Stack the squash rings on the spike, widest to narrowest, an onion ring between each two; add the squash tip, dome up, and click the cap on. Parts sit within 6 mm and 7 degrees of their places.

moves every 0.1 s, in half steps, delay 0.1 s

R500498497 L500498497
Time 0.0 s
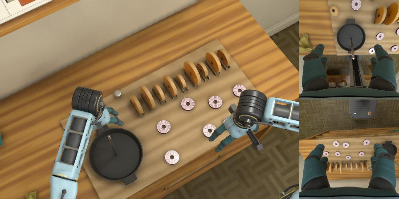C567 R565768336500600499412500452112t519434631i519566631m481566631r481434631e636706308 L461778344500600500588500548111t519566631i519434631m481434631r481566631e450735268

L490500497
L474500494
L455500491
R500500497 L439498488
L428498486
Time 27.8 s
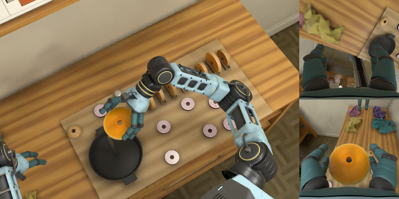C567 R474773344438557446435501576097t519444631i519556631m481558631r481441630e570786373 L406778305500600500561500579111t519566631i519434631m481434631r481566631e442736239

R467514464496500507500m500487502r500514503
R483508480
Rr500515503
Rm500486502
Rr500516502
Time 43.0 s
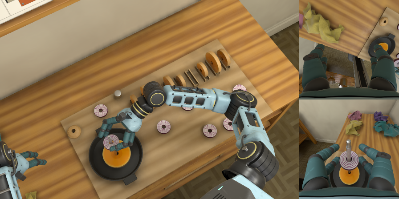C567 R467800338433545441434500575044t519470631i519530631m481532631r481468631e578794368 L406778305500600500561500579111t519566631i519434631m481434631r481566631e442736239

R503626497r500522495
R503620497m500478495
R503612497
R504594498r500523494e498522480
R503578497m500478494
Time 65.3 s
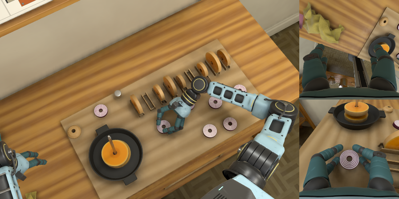C567 R512841367436553445434500575027t519476630i519519629m481533631r481468631e611792358 L406778305500600500561500579111t519566631i519434631m481434631r481566631e442736239

R500482497r500504500
R500464497m500493500r500505500
R498444496
R492424491m500492499r500507499
R482406484
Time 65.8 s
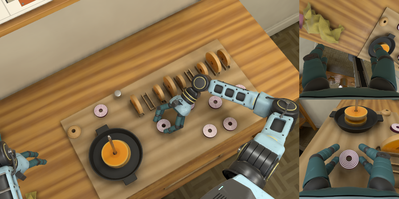C567 R512836367436554445434500576044t519470631i519530631m481533632r481466632e612790359 L406778305500600500561500579111t519566631i519434631m481434631r481566631e442736239

R468392476m500492499r500508499e499462526
R457382471m500491499r500509499e490462531
R447374463m500491498
R440370459m500490498r500510498
R435370455r500511498
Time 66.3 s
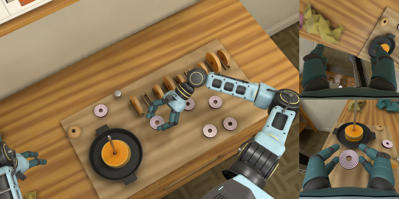C567 R505814362437554445434500575044t519470631i519530631m481532632r481466632e612783364 L406778305500600500561500579111t519566631i519434631m481434631r481566631e442736239

R431372452m500490498
R426374448m500489498r500512498
R422378447
R419384444m500488498r500513498
R416392444
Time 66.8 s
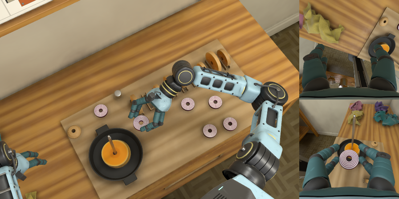C567 R491790353437554444434501575044t519470631i519530631m481532631r481467631e600782370 L406778305500600500561500579111t519566631i519434631m481434631r481566631e442736239

R415406443r500514498
R417420443m500487497r500514497
R422444447
R431466452m500486497r500515497
R442490461
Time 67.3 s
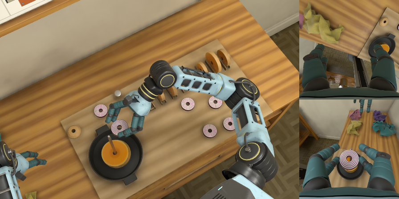C567 R474774343437554444434501575044t519470631i519530631m481533631r481468631e577783374 L406778305500600500561500579111t519566631i519434631m481434631r481566631e442736239

R455508469m500485497r500515497
R471512478
Rm500484497r500516497
hold
R500502497m500483497
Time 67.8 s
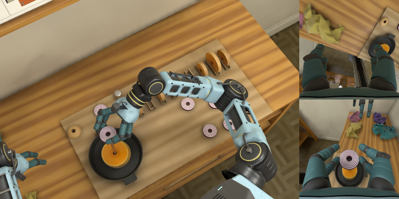C567 R467774338437553444434500575044t519470631i519530631m481532631r481468631e568784373 L406778305500600500561500579111t519566631i519434631m481434631r481566631e442736239

Rr500517497
Rm500482496r500517496
hold
Rm500482496r500518496
R503502500
R503506500m500481496
R504514501r500519496
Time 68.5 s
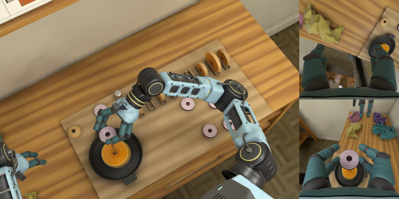C567 R467775338436553444434500575044t519470631i519530631m481532631r481468631e568784373 L406778305500600500561500579111t519566631i519434631m481434631r481566631e442736239

R503522500m500480496
R503534500
R501544498
R501560498m500480495r500520495
R503578497m500479495
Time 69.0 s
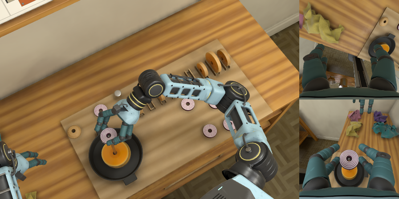C567 R467780338436553444434500575044t519470631i519530631m481532631r481468631e570786372 L406778305500600500561500579111t519566631i519434631m481434631r481566631e442736239

R501596498
R503614497r500521495
R501626498m500478495
R504634498
R503632497r500522495
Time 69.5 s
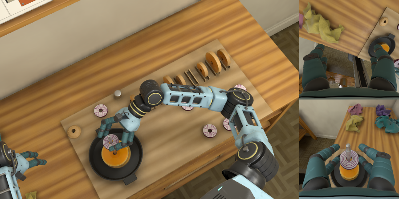C567 R467799338436553444434500575044t519470631i519530631m481532631r481468631e575793369 L406778305500600500561500579111t519566631i519434631m481434631r481566631e442736239

R504626498
R503612497m500477494r500522494
R503596497
R503572497r500523494
R503548500
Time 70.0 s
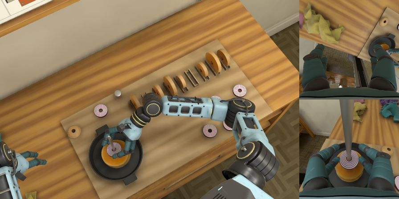C567 R467823338436553444434500575044t519470631i519530631m481532631r481468631e578800363 L406778305500600500561500579111t519566631i519434631m481434631r481566631e442736239

R501528498
Rm500476494r500524494
hold
Rm500476493
hold
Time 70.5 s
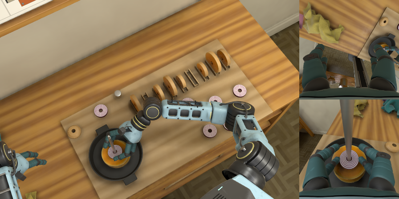C567 R467829338436553444434500575044t519470631i519530631m481532631r481468631e579802362 L406778305500600500561500579111t519566631i519434631m481434631r481566631e442736239

Rm500475493
Rr500525493
Rt500488500i500512500m500487497r500513497
R501500498t500476500i500524500m500501501r500499501
Rt500469500i500532500m500515504r500484504
Rm500521503r500479503
R503498500t500487499m500525501r500475501
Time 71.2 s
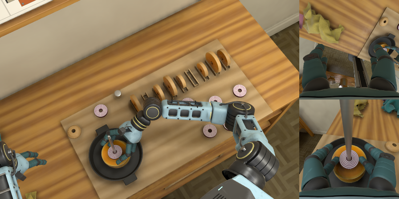C567 R467829338436553444434500575085t519449632i519549632m481535633r481465633e579802362 L406778305500600500561500579111t519566631i519434631m481434631r481566631e442736239

Rm500523497r500480497
R506498502
R512496508m500508497r500493497e508492506
R522492514e518486510
R535488524m500500499
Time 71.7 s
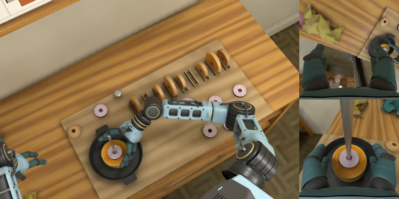C567 R468829339436553444434500575112t519436631i519564631m481564632r481438632e579802362 L406778305500600500561500579111t519566631i519434631m481434631r481566631e442736239

R547482537
R561476549
R571470561501500498500
R578464569506500492500
R580458576511502483500
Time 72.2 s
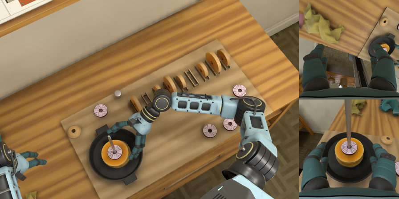C567 R477826346436554445435500576112t519436631i519564631m481564631r481436631e588797365 L406778305500600500561500579111t519566631i519434631m481434631r481566631e442736239

R583454581518502476500
R586456587522504469500
R587460592526504464500
R587466598527504460500
R589474602529504457500
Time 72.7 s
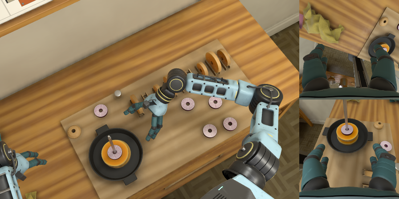C567 R493818363444568453436501577112t519436631i519564631m481564631r481436631e598784370 L406778305500600500561500579111t519566631i519434631m481434631r481566631e442736239

R591482606531504455500
R592488608531506455500
R592494610531506455500
R594498609533506455500
R595502607533506455500
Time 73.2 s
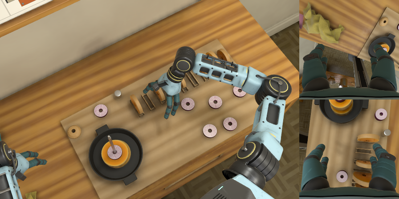C567 R510816384465589470439503579112t519436631i519564631m481564631r481436631e601774373 L406778305500600500561500579111t519566631i519434631m481434631r481566631e442736239

R596504606533506455500
R596506603532506454500
R599506600532506454500
R600508596532506454500
R598508592533504455500
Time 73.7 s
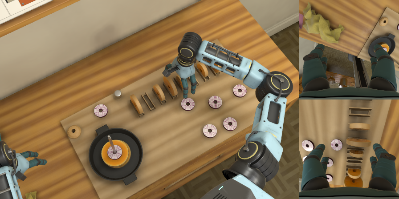C567 R529817406493599490443504582112t519436631i519564631m481564631r481436631e600771374 L406778305500600500561500579111t519566631i519434631m481434631r481566631e442736239

R595506586533504455500
R593504579533504455500
R589502571532506456500
R583502563529506459500
R574500552526504464500
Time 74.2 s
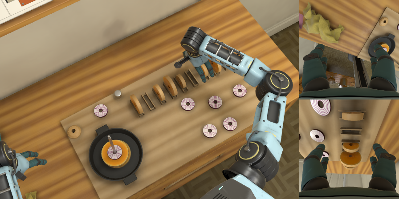C567 R548819424521597511446502584112t519436631i519564631m481564631r481436631e600769374 L406778305500600500561500579111t519566631i519434631m481434631r481566631e442736239

R561498542523504470500
R545496528517502477500
R527496515512500486500
R512498505506500492500
hold
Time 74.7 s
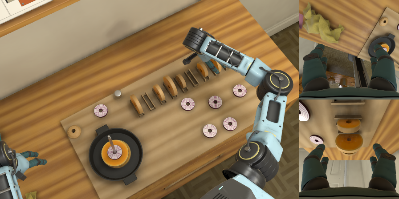C567 R560819432539589523449500586112t519436631i519564631m481564631r481436631e600769374 L406778305500600500561500579111t519566631i519434631m481434631r481566631e442736239

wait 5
R501498496
hold
hold
hold
R501508496t500501500r500501500
R501518496
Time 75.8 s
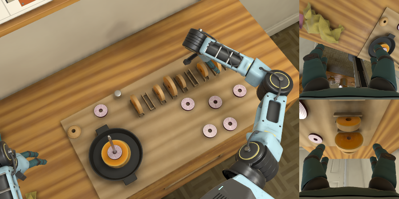C567 R560819433540588524449500586112t519436631i519564631m481564631r481436631e601769374 L406778305500600500561500579111t519566631i519434631m481434631r481566631e442736239

R500534494
R498548496
R500558497
R500564497
R501560496
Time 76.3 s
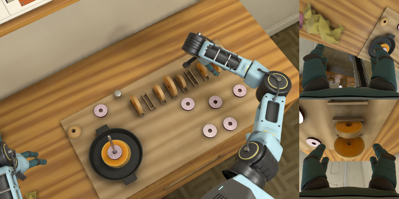C567 R560826432541588524449500586111t519437631i519564631m481564631r481437631e600771374 L406778305500600500561500579111t519566631i519434631m481434631r481566631e442736239

R501550496
R501538496
R500524497
R500514497
hold
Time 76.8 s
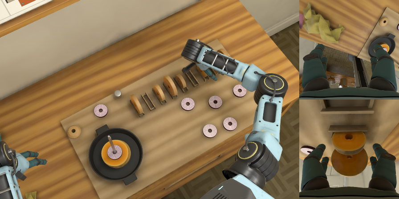C567 R560836432541588524449500586111t519437631i519564631m481564631r481437631e599774374 L406778305500600500561500579111t519566631i519434631m481434631r481566631e442736239

hold
hold
hold
Rt500506500i500495500m500494500r500506500
R500496497t500512500i500489500m500488500r500512500
Rt500511500i500489500m500488500
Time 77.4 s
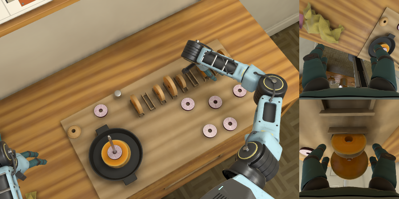C567 R560837432540588524449500586105t519440631i519561632m481561631r481440631e598775373 L406778305500600500561500579111t519566631i519434631m481434631r481566631e442736239

Rt500500499i500499500m500499500r500501500
Rt500502500i500495501m500494501r500506501
Rt500508501i500487502m500485502r500516502
Rt500516501i500475501m500474501r500526501
Rt500513501m500475501r500525501
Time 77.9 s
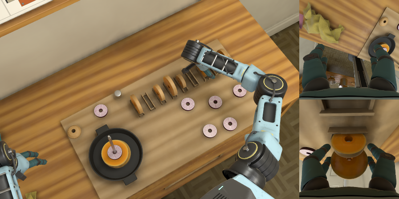C567 R560837432540588524449500586080t519451632i519548633m481553632r481447632e598775373 L406778305500600500561500579111t519566631i519434631m481434631r481566631e442736239

Ri500487500m500476501
R503494497t500491499i500514498m500497499r500502499
R503484497r500502499
R503472497r500503499
R501454496m500495499
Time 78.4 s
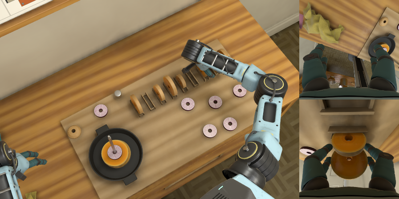C567 R560836432540588524449500586077t519452631i519545632m481553631r481446631e599774373 L406778305500600500561500579111t519566631i519434631m481434631r481566631e442736239

R498440496m500494500r500506500e505478504
R487422491497500503500t500499500
R473410485495500509500m500493501r500507501
R455402475491500513500m500492501r500508501
R441398465489500519500
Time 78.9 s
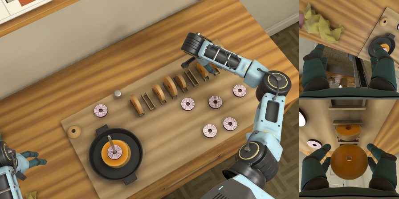C567 R558823431538590523448500586084t519450631i519549631m481553630r481447630e600770374 L406778305500600500561500579111t519566631i519434631m481434631r481566631e442736239

R424398453485500524500m500491501r500509501
R413400444482500530500r500510501
R404406434479500534500m500490502e463488513
R402412427478500539500m500489502r500511502e464480514
R400418420476500540500e471472512
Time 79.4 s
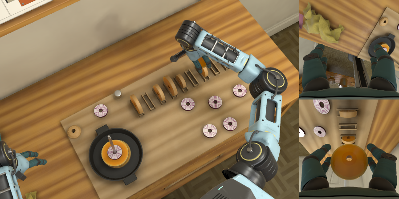C567 R542804422521597513448500586084t519450631i519550631m481553630r481447630e595768376 L406778305500600500561500579111t519566631i519434631m481434631r481566631e442736239

R398424416475500542500m500488502r500511502e472474511
R398430410472500545500r500512501e474480509
R398436407471500546500m500487501
R397440405471500546500r500513501
R399442400470500548500m500486501r500513501
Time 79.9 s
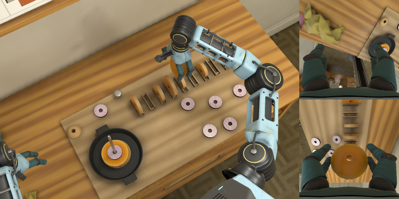C567 R521791405493600496449500586084t519450631i519550631m481553631r481447631e591764378 L406778305500600500561500579111t519566631i519434631m481434631r481566631e442736239

R401446397470500548500r500514501
R401450394471500549500m500485501
R404454391471500549500r500515501
R403456388471500549500
R406460385470500548500m500484501
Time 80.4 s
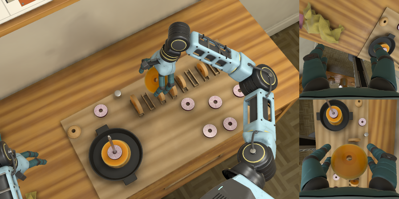C567 R501781385463590478449499586084t519450631i519550631m481553631r481448631e587766378 L406778305500600500561500579111t519566631i519434631m481434631r481566631e442736239

R408464382471500546500r500516501
R410466381471500546500m500483501
R411470379472500545500r500517501
R415476378475498542500m500482500
R420482379478498539500
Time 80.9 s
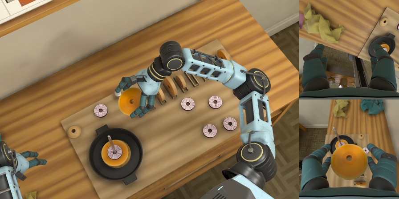C567 R483774362439570464449500586084t519450631i519550631m481552631r481448631e583772377 L406778305500600500561500579111t519566631i519434631m481434631r481566631e442736239

R427490385479500534500m500482500r500518501
R435498394481500531500m500482500
R450508410484500525500
R465516430487500521500m500481501r500519501
R481516455491500513500
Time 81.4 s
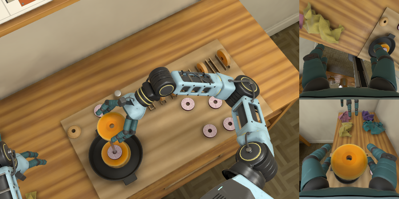C567 R469773342427552456449500586084t519450631i519550631m481552631r481448631e577780375 L406778305500600500561500579111t519566631i519434631m481434631r481566631e442736239

R490510475m500480500r500520500
hold
R500500494r500521500
Rm500479500
hold
Rr500521500
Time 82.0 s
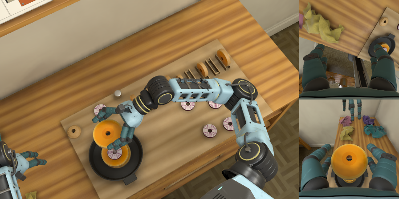C567 R467775338424547455449500586084t519450631i519550631m481552631r481448631e576784374 L406778305500600500561500579111t519566631i519434631m481434631r481566631e442736239

R501504498m500478501
R500512497r500522500
R500520497m500477501
R500528497
R501538498r500522500
R501550498m500476500
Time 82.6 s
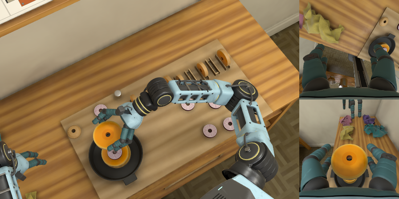C567 R467778338424547454449500586084t519450631i519550631m481552631r481449631e577785373 L406778305500600500561500579111t519566631i519434631m481434631r481566631e442736239

R501566498r500523500
R503582497m500475500
R503600497
R503616497
R501626498m500474500r500524501
